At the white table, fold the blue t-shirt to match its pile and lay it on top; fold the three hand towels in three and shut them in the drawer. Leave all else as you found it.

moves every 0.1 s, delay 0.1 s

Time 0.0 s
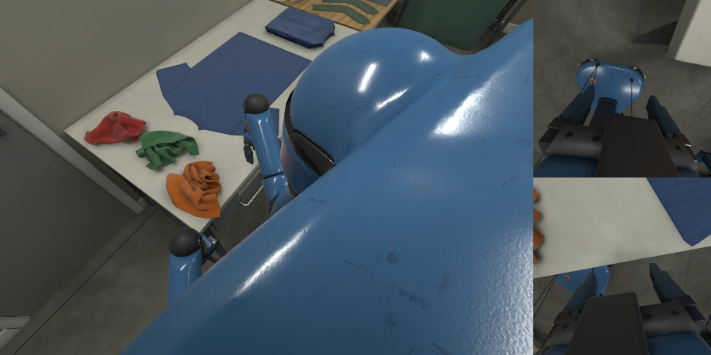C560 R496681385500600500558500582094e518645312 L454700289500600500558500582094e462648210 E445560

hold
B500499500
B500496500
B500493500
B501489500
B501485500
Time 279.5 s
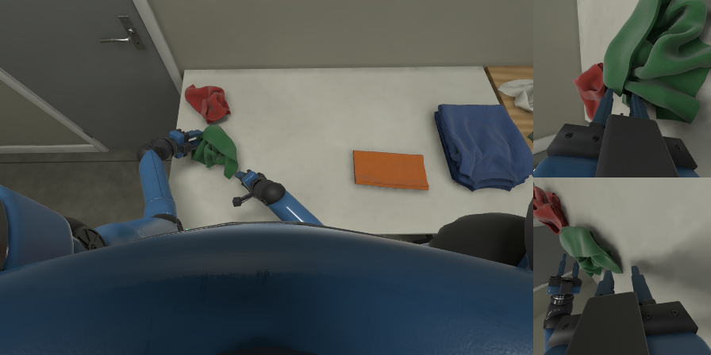C569 R479707334450571550551571451033e562647248 L436705380549558564476580446032e440644274 E500569

L506500507
L504499507
L504499506
L504500504
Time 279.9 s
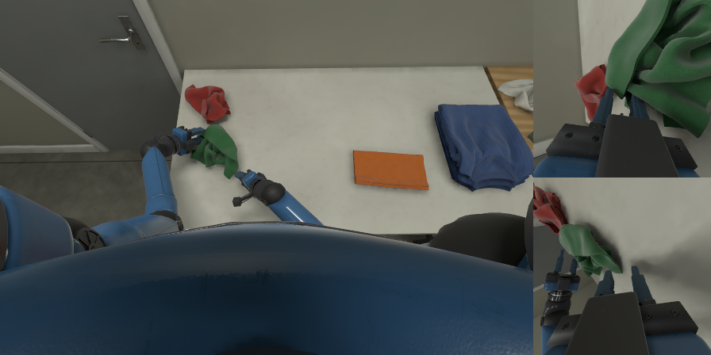C569 R479707334450571550551571451033e562647248 L438705383549558564476580446032e439643276 E500569

L502500502
hold
hold
L501498502500500500492
L503497504500500500482
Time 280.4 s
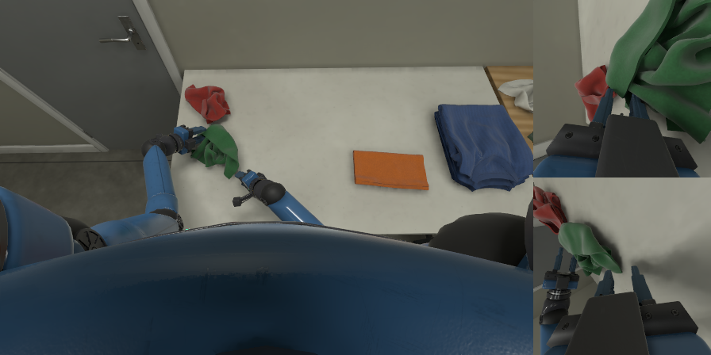C569 R479707334450571550551571451033e562647248 L439705383549558564476580446032e439643277 E500569

L503498505
L503499505500500500476
L503500504
L502501502
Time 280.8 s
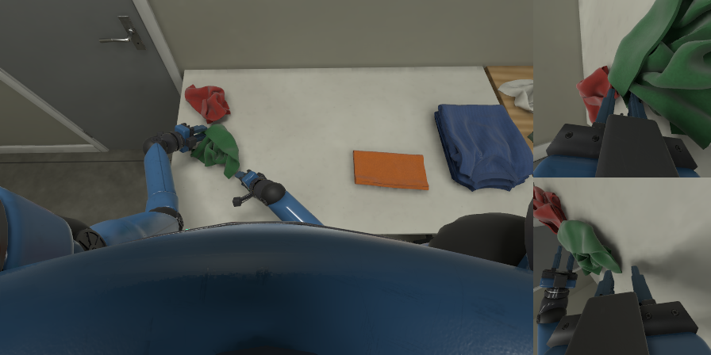C569 R479707334450571550551571451033e562647248 L440705385549558564476580446012e439643278 E500569

L501501501500500500497
hold
L500500500500500500505
L500500499500500500495
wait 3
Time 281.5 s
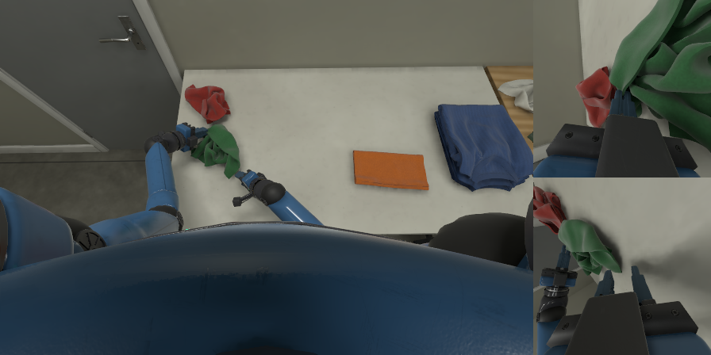C569 R479707334450571550551571451033e562647248 L441705386549558564476580446003e439643278 E500569

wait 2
L500499500
L500496500
L500492500
L500488499
L500486498
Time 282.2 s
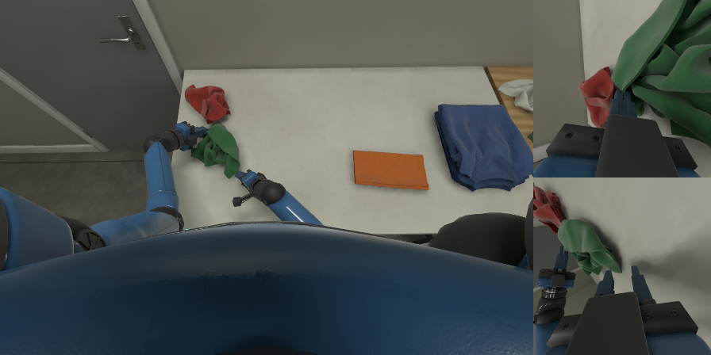C569 R479707334450571550551571451033e562647248 L441702386549558564476580445003e440643277 E500569

L500490498
hold
hold
hold
R504497498502499499500 L501494499
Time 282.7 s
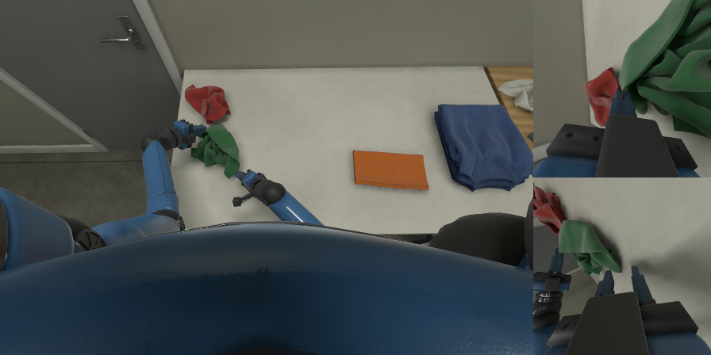C569 R479707334450571550551571451033e562647248 L441700385549558564476580446003e440643276 E500569

R509494497504497498500 L503487498501500500500
R515492496506494496500 L505479496502500500500
R519489495508493495503 L507474495503500499500
R520488495509492495500 L508472494
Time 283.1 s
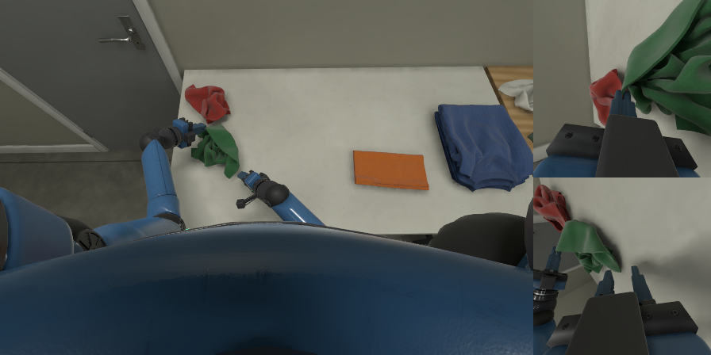C569 R484705333450570551557571459033e566646243 L442693384549557565476581447003e442645271 E500569

R519489496509492495500 L508472495502500499500
R518489498509493495500 L508473496503499499500
R518489499509493495500 L509474497
R518489499509493495500 L509474497503500500500
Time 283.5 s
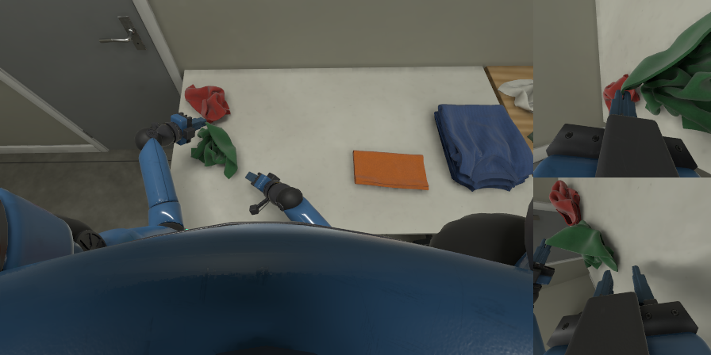C569 R492700332448566555566571476036e570645236 L446681382549555568478583449003e445646267 E500569

R519489500509493495500 L509473497503500500500
R518489501509493495500 L511474497503500499500
R517488502509494494500 L512473497503500499500
R517489502509494494500 L512474497503500500500
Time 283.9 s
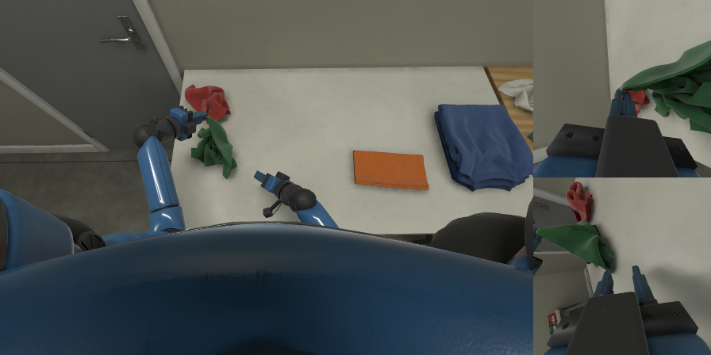C569 R500695332447562558573568493036e571643229 L450669381549552570478585453003e446646263 E500569

R517489503509493495503 L512475498503500500500
R518489504509493495500 L513475498503500499500
R517489505509493494500 L514474498503500499500
R516490504509494493500 L514474498
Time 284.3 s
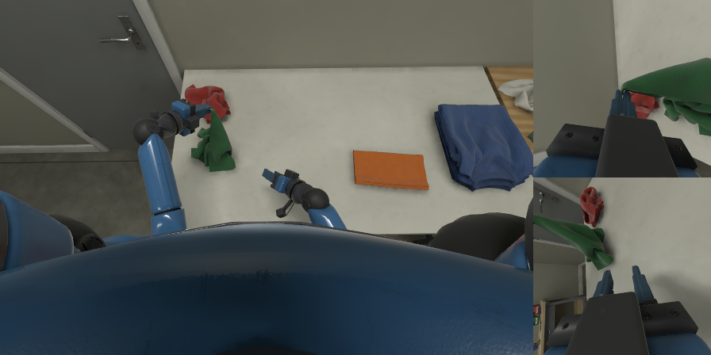C569 R508690333446559561578561510039e569642224 L456658380549548572479587456003e447647261 E500569

R516490504509494494500 L515475498502500500500
R516489505509493494500 L515475499503500500500
R515489505509494494500 L515475499503500499500
R514490505509494494500 L515475500503499499500
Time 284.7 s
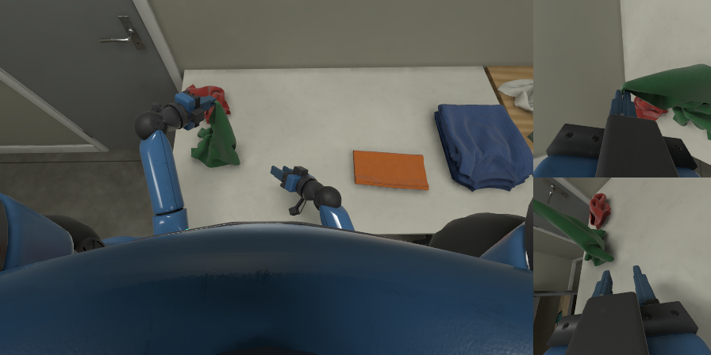C569 R515685335445555563582551526039e564641221 L462647379549546574479589459003e448647262 E500569

R514489505509494493500 L515475500503499500500
R514489505509494493500 L514475500503500500500
R513490504509494494500 L514475500502500500500
R512489505510494494500 L515475501502499499500
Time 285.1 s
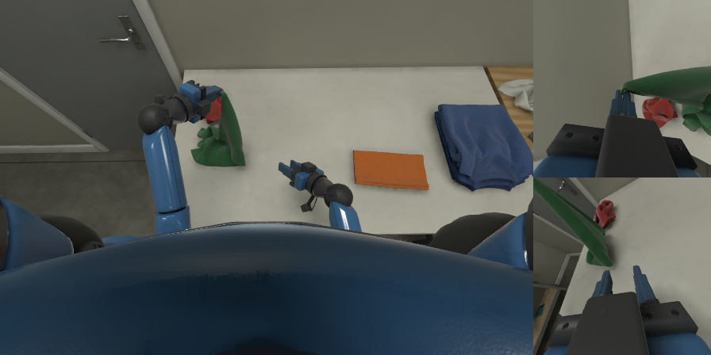C569 R521680337445552565583538540039e560641220 L469636379548543576479590462003e449646263 E500569

R512489505510493493500 L515475501502499499500
R511489505510494493500 L515476501502499500500
R511489506510494493500 L515476501503499500500
R511489506510494493500 L516476501
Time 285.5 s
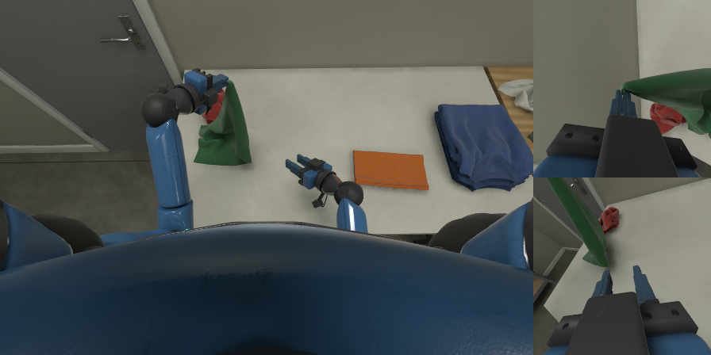C569 R526676339443547567582523553039e556641221 L475625379547541578480591464003e450646267 E500569

R510489506511494494500 L516476501502499499500
R508490506510495494500 L514478502
R507491505508495495500 L512482501502500500500
R506493503506496496500 L509485501
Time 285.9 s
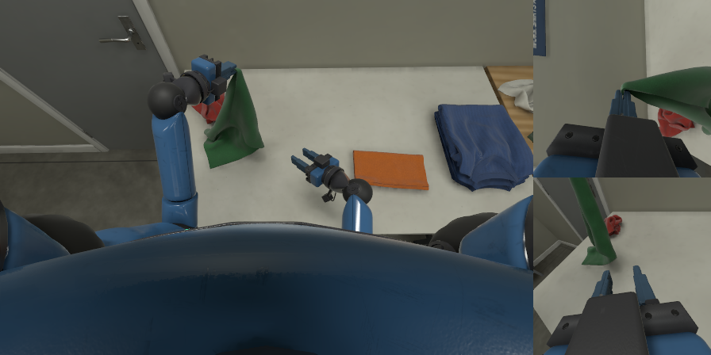C569 R530671342442543569578506562039e553642223 L482616380546538580481592467003e451645273 E500569

R504496502504498497500 L506490501
R501498501502499499500 L503495500
hold
R500499500
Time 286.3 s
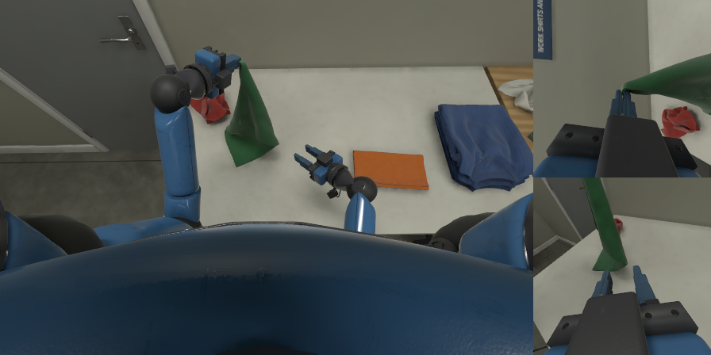C569 R532670343441541569576500565039e553642224 L484612380546538580481593468003e452644275 E500569

L500500500500499500500
hold
hold
hold
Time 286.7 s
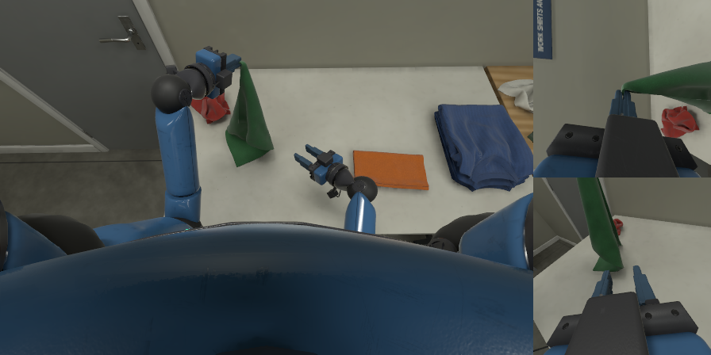C569 R532669343441541569576501565039e553642224 L484612380545538581481593467003e452644274 E500569

hold
hold
hold
hold
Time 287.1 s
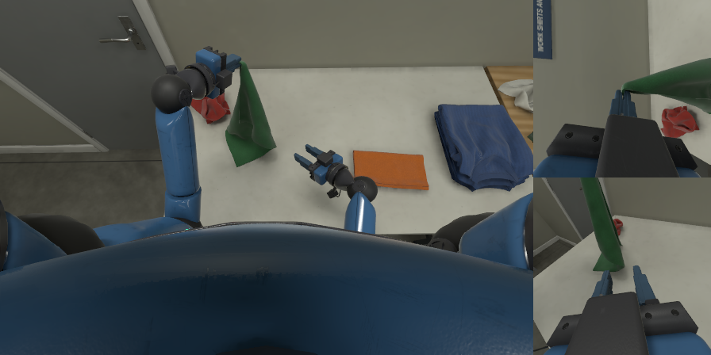C569 R532669343441541569576501565039e553642224 L484612380545538581481593467003e452644274 E500569

hold
hold
hold
hold
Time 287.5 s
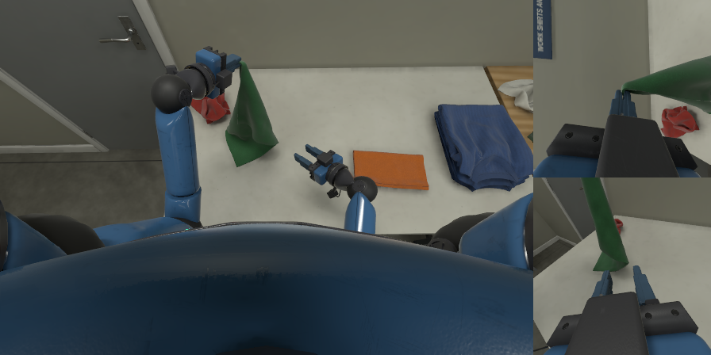C569 R532669343441541569576501565039e553642224 L484612380545538581481593467003e452644274 E500569

hold
hold
hold
hold
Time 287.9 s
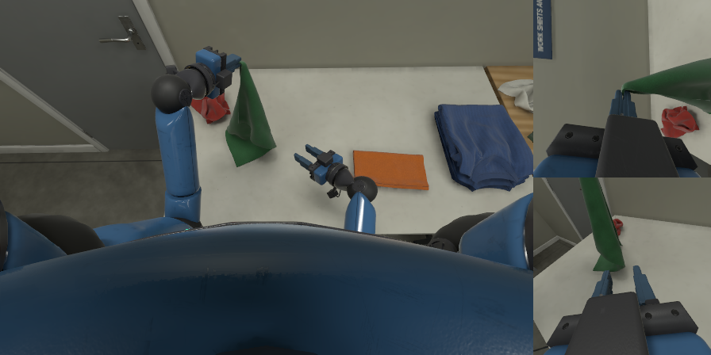C569 R532669343441541569576501565039e553642224 L484612380545538581481593467003e452644274 E500569

hold
hold
hold
hold
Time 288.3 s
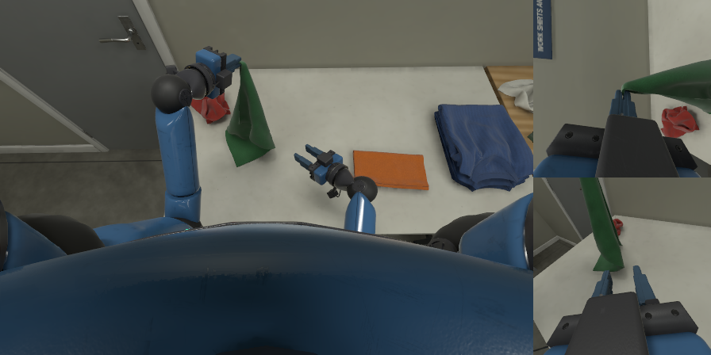C569 R532669343441541569576501565039e553642224 L484612380545538581481593467003e452644274 E500569

hold
hold
hold
hold
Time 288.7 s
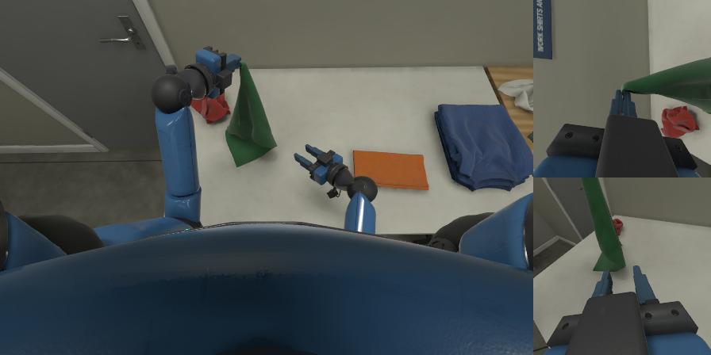C569 R532669343441541569576501565039e553642224 L484612380545538581481593467003e452644274 E500569

hold
hold
hold
hold
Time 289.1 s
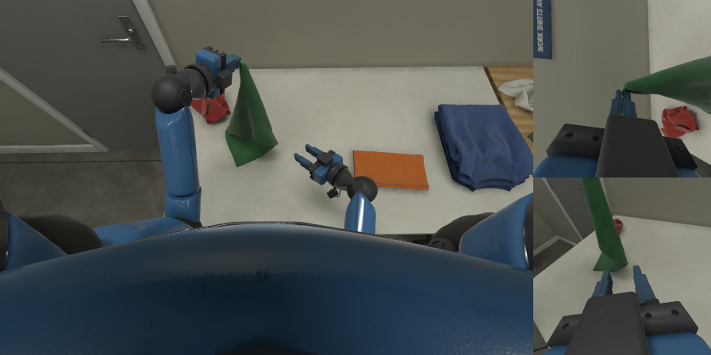C569 R532669343441541569576501565039e553642224 L484612380545538581481593467003e452644274 E500569

hold
hold
hold
hold
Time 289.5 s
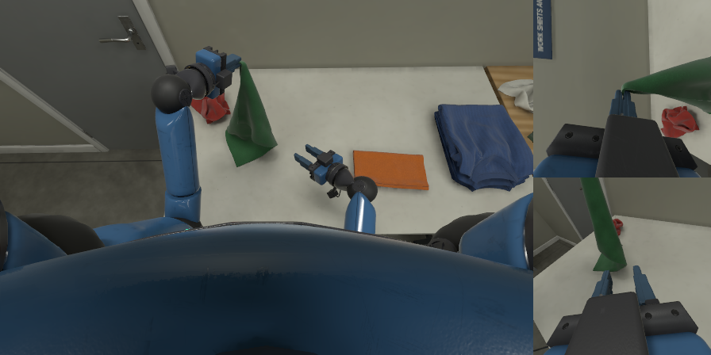C569 R532669343441541569576501565039e553642224 L484612380545538581481593467003e452644274 E500569

hold
hold
hold
hold
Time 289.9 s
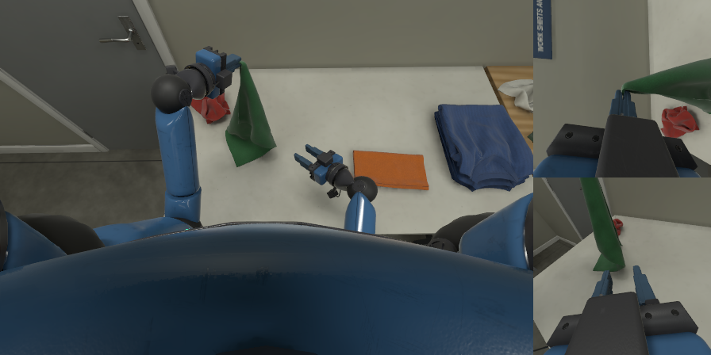C569 R532669343441541569576501565039e553642224 L484612380545538581481593467003e452644274 E500569

hold
hold
R499498501501501500500 L502497500501498500500
R497495502501503500500 L505493500501495500500
R496493503501504500500 L508490501501492500500
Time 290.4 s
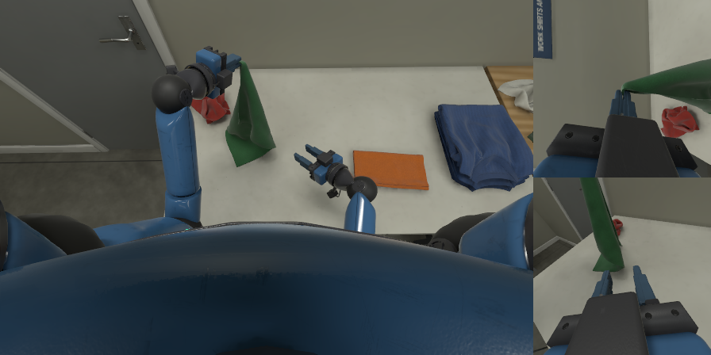C569 R532669343441540570577500564039e553642223 L485611380544537582482593467003e453644274 E500569

R495491504501505500503 L511488501501490499500
R494491505500506501500 L511487501501489499500
R494490505501506501500 L511487501501489500500
R494490505501506500500 L511487501502489500500
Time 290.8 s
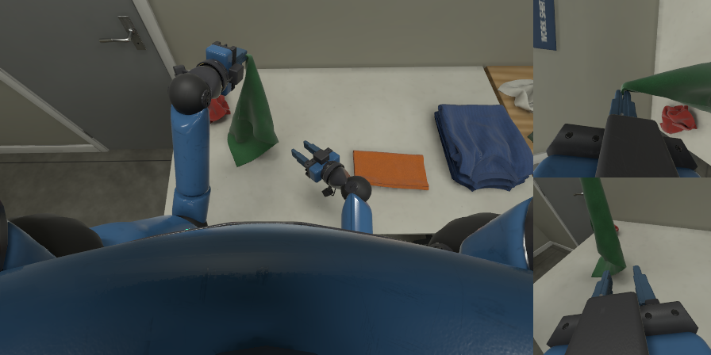C569 R529665345447539575582500557042e557642221 L489606381531536588488593466003e457643277 E500569

R494490505501506500500 L510487501502489500500
R494490505501506501500 L510487500501489499500
R494490505501506501500 L511486500501489499500
R495489505501506500500 L511487500501489500500
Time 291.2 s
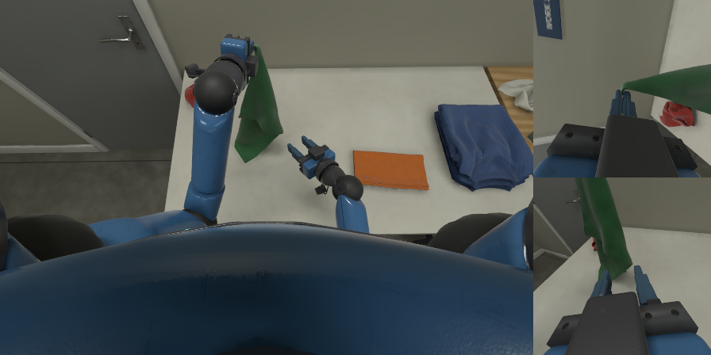C569 R526661348454538580587500550042e561641221 L494601381516534593494594466003e464641281 E500569

R494489505501505500503 L510487501501489500500
R494490505501505500500 L510487501501489500500
R494490506501506501500 L510488500501489500500
R494490505501506501500 L510487499501489499500
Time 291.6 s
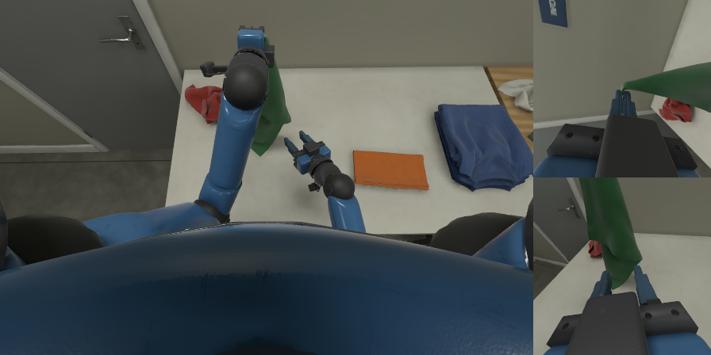C569 R524656350461537585591499542043e565642223 L498595382500533594499594467003e472638285 E500569

R494490504501506500500 L511487500501489499500
R495491504501505500500 L510488500501490500500
R496492504501504501500 L508490499501491500500
R497493503501503501500 L506492499501493500500
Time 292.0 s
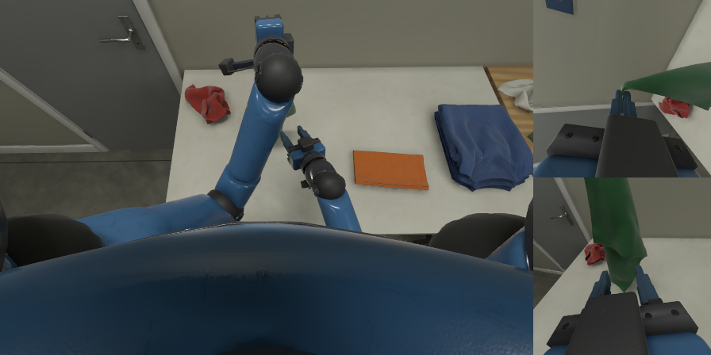C569 R521652352468535588594499534045e567643226 L502590382485531594505595469003e481634289 E500569

R497495502501503500500 L504494500501496500500
hold
hold
hold
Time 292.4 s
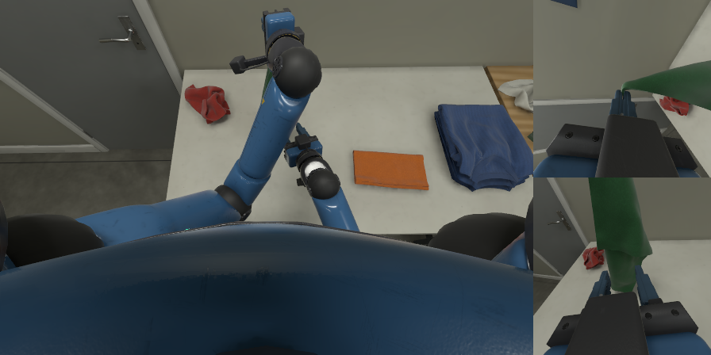C569 R521651353471534589595500531045e568643228 L504588381480531593506595470003e483632289 E500569

hold
hold
hold
hold
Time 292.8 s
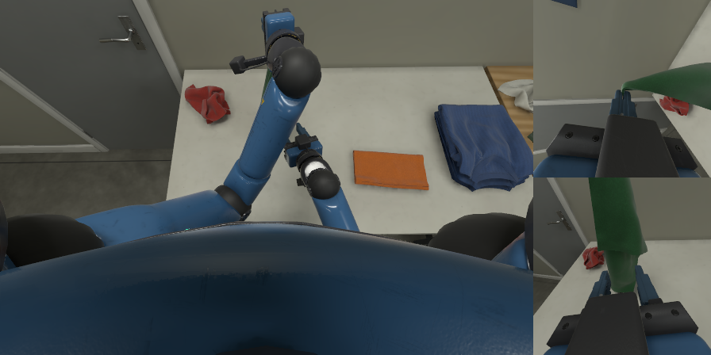C569 R521651353471534589595499531045e568643228 L504588382480531593506595470003e483632289 E500569

hold
hold
hold
hold
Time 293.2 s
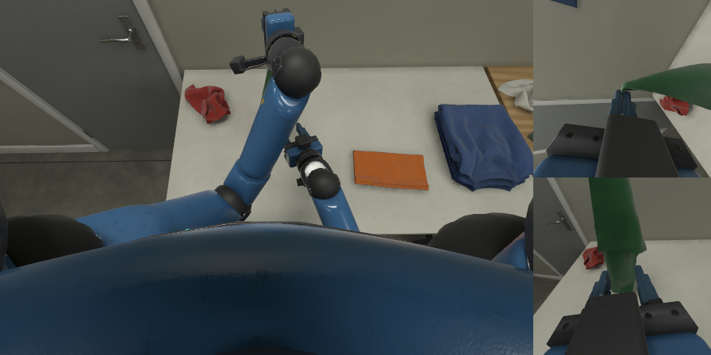C569 R521651353471534589595499531045e568643228 L504588382480531593506595470003e483632289 E500569

hold
hold
hold
hold
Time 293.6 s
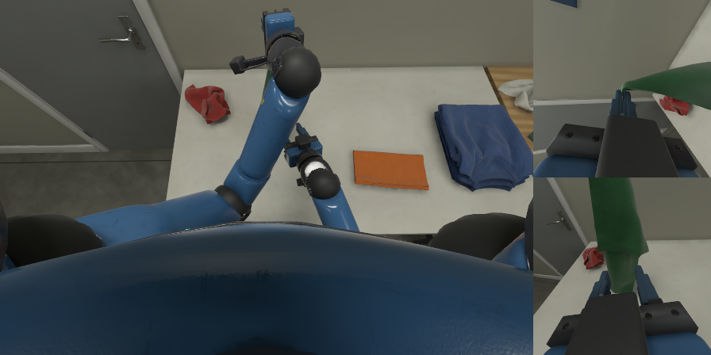C569 R521651353471534589595499531045e568643228 L504588382480531593506595470003e483632289 E500569

hold
hold
hold
hold
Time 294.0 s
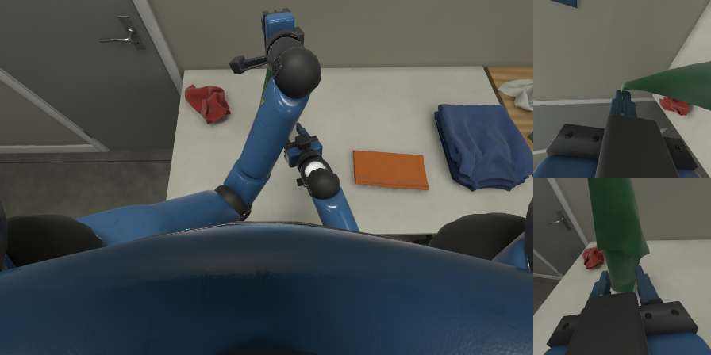C569 R521651353471534589595499531045e568643228 L504588382480531593506595470003e483632289 E500569

hold
hold
hold
hold
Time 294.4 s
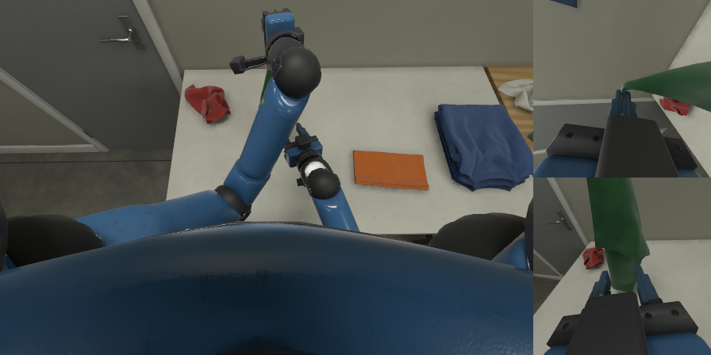C569 R521651353471534589595499531045e568643228 L504588382480531593506595470003e483632289 E500569

hold
hold
hold
hold
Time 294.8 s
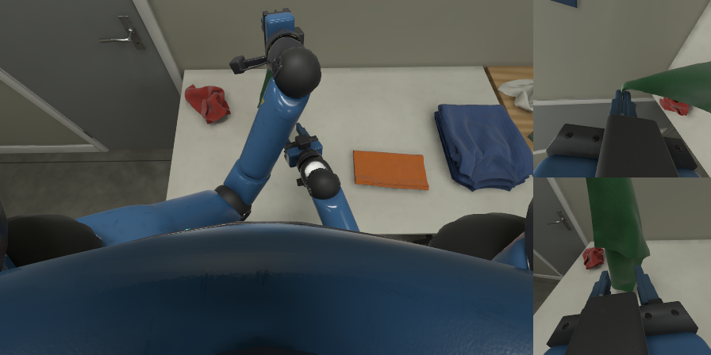C569 R521651353471534589595499531045e568643228 L504588382480531593506595470003e483632289 E500569

hold
hold
hold
hold
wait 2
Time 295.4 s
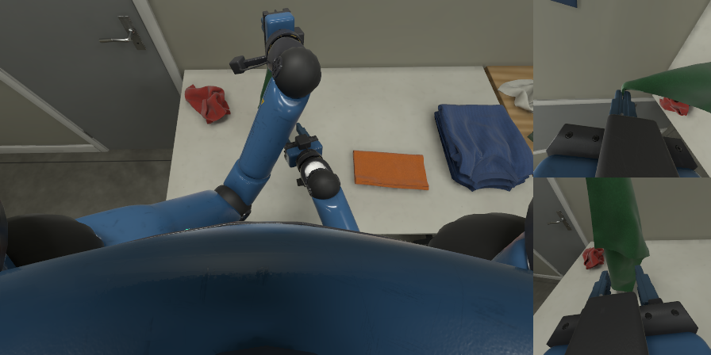C569 R521651353471534589595499531045e568643228 L504588382480531593506595470003e483632289 E500569

hold
hold
hold
hold
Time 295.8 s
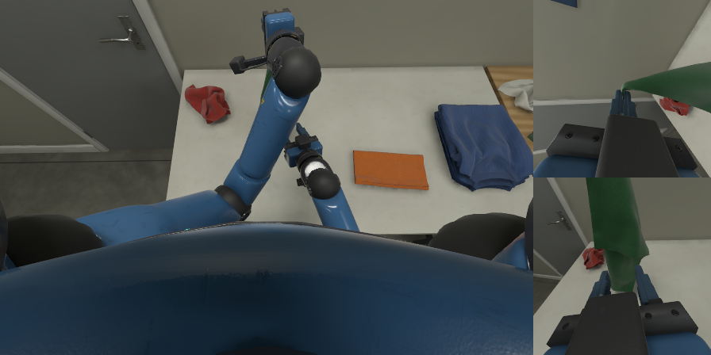C569 R521651353471534589595499531045e568643228 L504588382480531593506595470003e483632289 E500569

hold
hold
hold
hold
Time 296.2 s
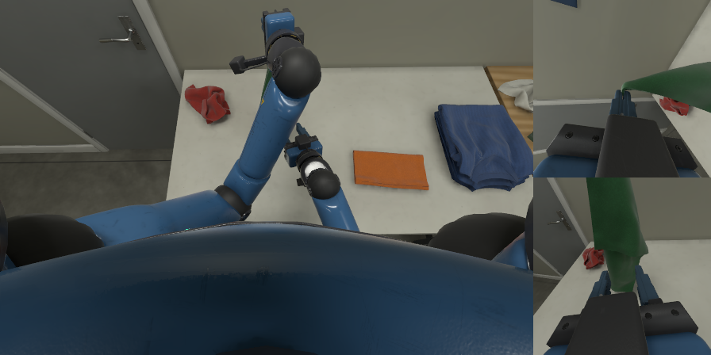C569 R521651353471534589595499531045e568643228 L504588382480531593506595470003e483632289 E500569

hold
hold
hold
R500500501 L499499503501497500500
R500501503 L497499508501494500500
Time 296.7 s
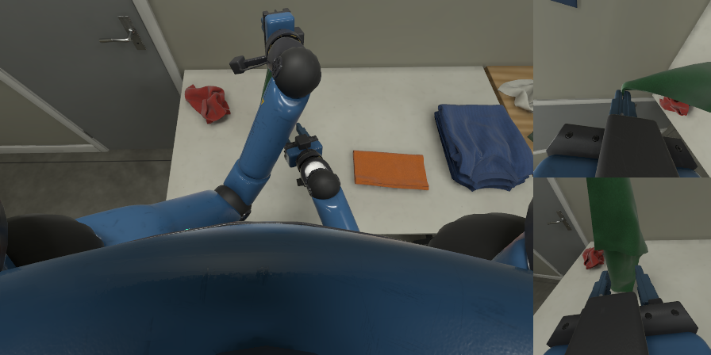C569 R521651353471534589595499531045e568643228 L504588382478530593507595471003e483632290 E500569

R500501506 L496500514501491500500
R500501508 L495500517501489500500
R499501508 L494499518501488500500
R498502508500501500500 L494499517502489500500
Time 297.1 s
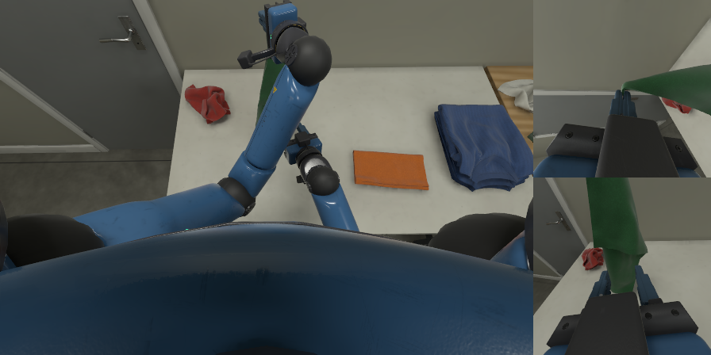C569 R520651356471534589595499531045e566644230 L501588389464529589511596473003e486628294 E500569

R498501509 L494499516502489501500
R498500509500501500503 L494499514501490501500
R499501509 L494499513501490500500
R498500509500501500500 L495499513501490500500
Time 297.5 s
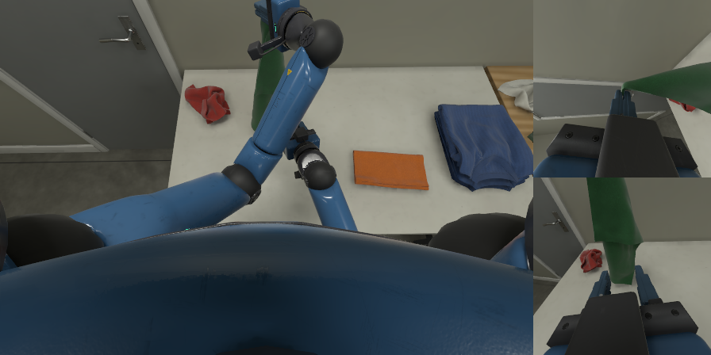C569 R520652360472534590595500530045e565645234 L499588396450527582514596477003e489623300 E500569

R498499510 L495499512501491500500
R497500511500501501500 L495499511501492500500
R496500511500502501500 L495500510501492500500
R494499511500502500500 L495500509501492500500
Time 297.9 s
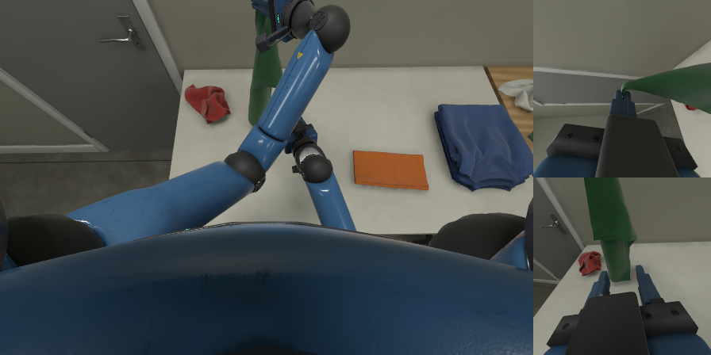C569 R518652365474534590596501528048e563646239 L497588401439526575516597481003e491617305 E500569

R493499512500502500500 L495499509501493500500
R492499512500503500500 L495499509501493501500
R490498512500503500500 L496500508500492501500
R488498513501503500500 L496499508500493500500
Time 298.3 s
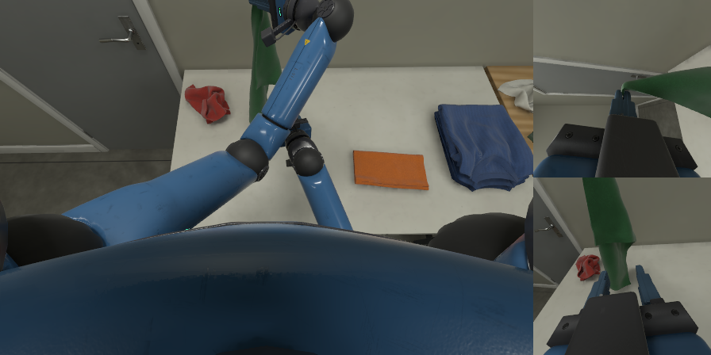C569 R515651371477534591597500524048e561647246 L495588405430524568517597483003e493612309 E500569

R487499513501504500500 L496499508501493500500
R486498513500504500500 L495500507501493500500
R485497514500504500500 L495499506501494500500
R484498514501504500500 L495499506500494500500
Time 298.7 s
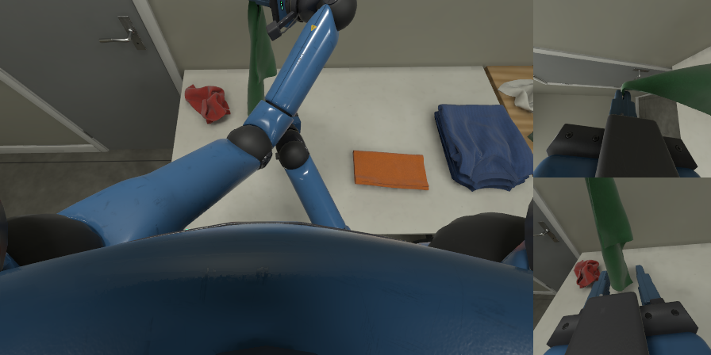C569 R509651377483533593598500518048e557647254 L493588408424523560519597486003e494606314 E500569

R483498514501504500500 L496500506500494500500
R483497515501504500500 L496499505500494500500
R484497514501504500500 L496499503500495500500
R486497512501504500500 L497500502501496500500
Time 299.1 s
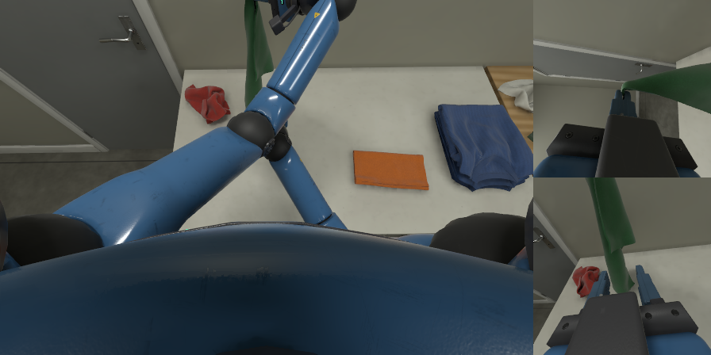C569 R501650383489531594599500512048e551646262 L491588411419523553520597488003e495600317 E500569

R489498509500503500500 L498500501501497500500
R492498505500502500500 L499499501500498500500
R496499502 L499499500
hold
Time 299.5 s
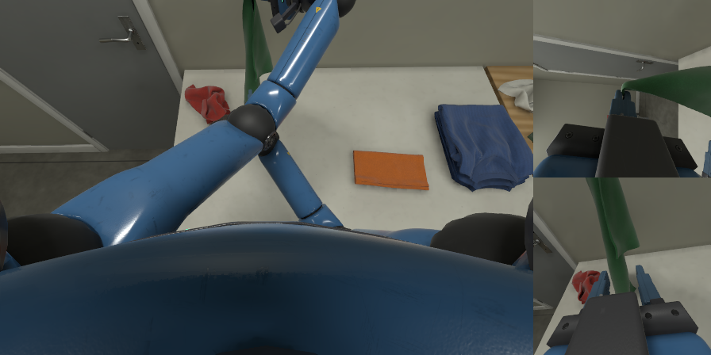C569 R498649386492531595600500508048e548645266 L490588411417523551520597488003e496598318 E500569

hold
hold
hold
hold
